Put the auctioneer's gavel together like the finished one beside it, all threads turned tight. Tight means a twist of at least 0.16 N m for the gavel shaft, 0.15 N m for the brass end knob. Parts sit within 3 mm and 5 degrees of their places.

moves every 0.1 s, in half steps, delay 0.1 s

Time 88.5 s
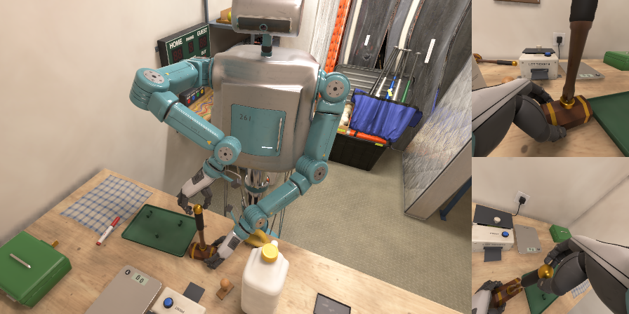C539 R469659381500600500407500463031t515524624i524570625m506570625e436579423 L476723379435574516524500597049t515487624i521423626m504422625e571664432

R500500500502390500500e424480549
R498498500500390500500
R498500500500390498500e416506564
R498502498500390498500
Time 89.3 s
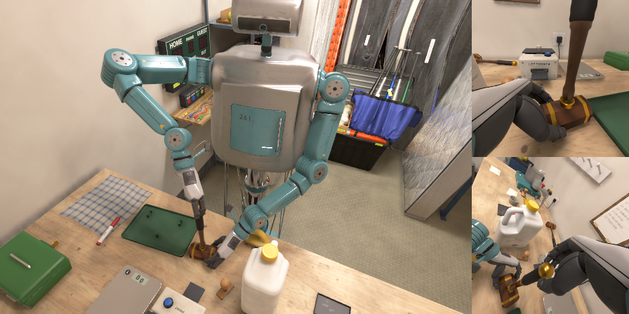C539 R469659382499600500538501407031t515523624i524570625m506570625e412572443 L476723379435574516524500597049t515487624i521423626m504422625e571664432

R500500498500476500500
R500502500500476500500
R500500500500476500500e531466488
R499498496500476500500e516484493
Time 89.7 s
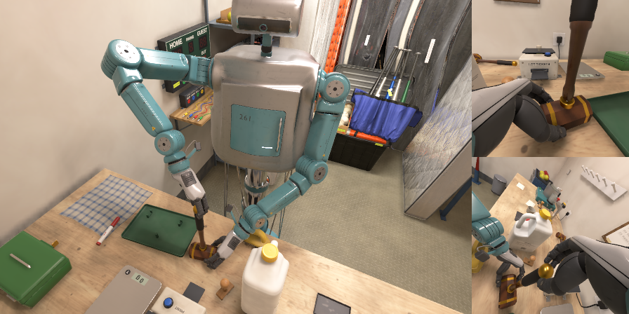C539 R469659382500600500555500416031t515523624i524570625m506570625e416566442 L476723379435574516524500597049t515487624i521423626m504422625e571664432

R499500496500476500500e485520503
R500502498500474500500
R500502500500460500500
R500500500500444500500e449618516
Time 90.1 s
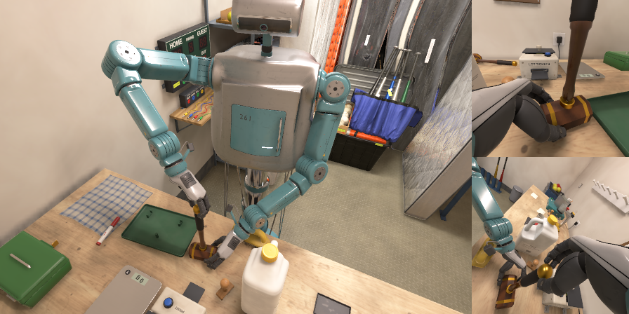C539 R469659381500600500571500429031t515523624i524570625m506570625e414570442 L476723379435574516524500597049t515487624i521423626m504422625e571664432

R498500500500436500500e472610504
R496502499500424500500e503592484
R500500498500406500500
R502500498500394500500
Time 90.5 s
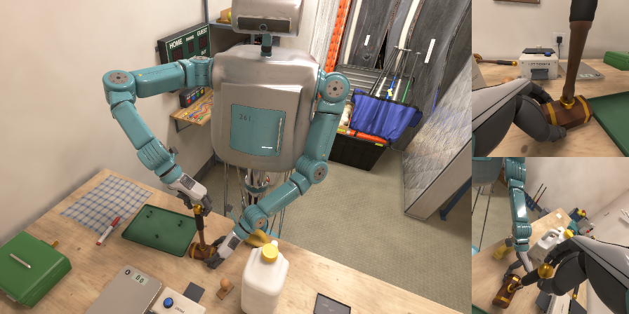C539 R469659381500600500592501462032t515523624i524570625m506570625e408592443 L476723379435574516524500597049t515487624i521423626m504422625e571664432

R504500499498388500500
R504500501500388500500e588510433
R502500500500388502500
R500498498500388502500e602490445
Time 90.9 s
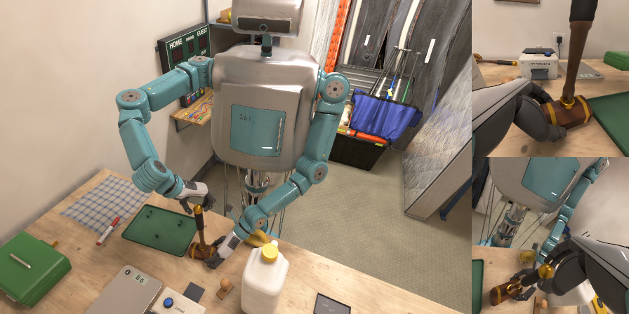C539 R469659381501600500592499538032t515523624i524570625m506570625e422599429 L476723379435574516524500597049t515487624i521423626m504422625e571664432

R500500500500388502500
R500498498497388503500e585486468
R500500500497388503500
R498498498497414503500
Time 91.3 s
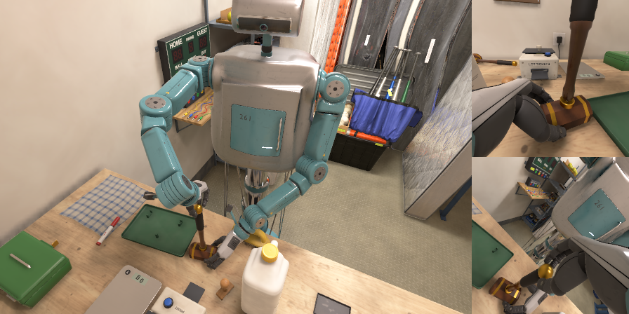C539 R470659381502600500525499597032t515523624i524570625m506570625e442598419 L476723379435574516524500597049t515487624i521423626m504422625e571664432

R498498498499458504500
hold
hold
hold
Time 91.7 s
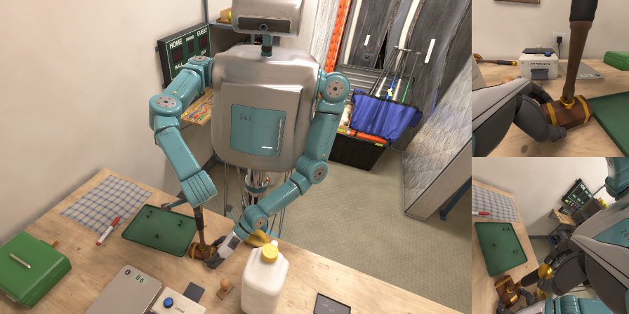C539 R470659381500600500485500599032t515523624i524570625m506570625e447597417 L476723379435574516524500597049t515487624i521423626m504422625e571664432

Rt500505500i500495500m500495500
hold
hold
Rt501504499i499498499m500498499
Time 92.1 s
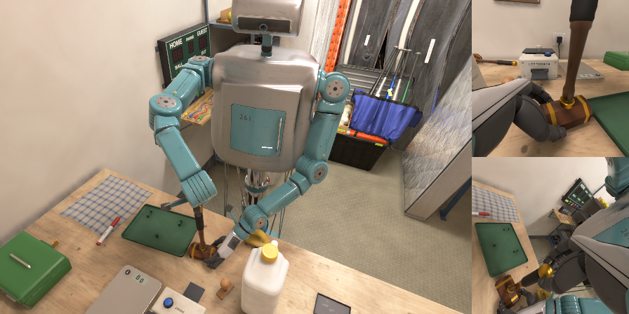C539 R470659381500600500486500599025t515526624i524567625m506567625e447597417 L476723379435574516524500597049t515487624i521423626m504422625e571664432

Rt501513496i499494498m500495497
Rt502520493i498491497m500491496
R500500500500524500500t502518495m500492497
R500500500500568500500t502518495i499491498m500491497e471502510
R498500498500598500500
R498500498500608500500t501517495
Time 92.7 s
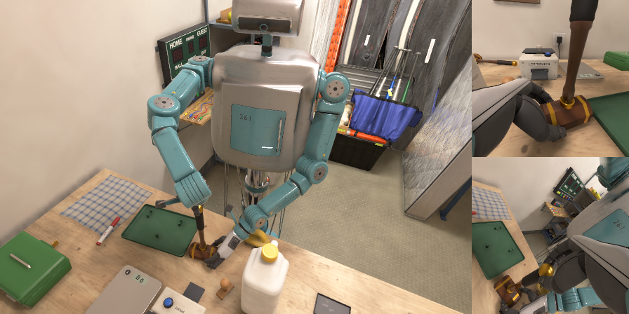C539 R470659381500600500509500600021t515529624i524566625m506566625e445597418 L476723379435574516524500597049t515487624i521423626m504422625e571664432

R498500500498610500500t501515496i498492498m500492498e408502537
R498500500500612500500t501512497i499494498m500494498
R498500500500612498500e404490557
R498502500500610498500t501511497i499495499
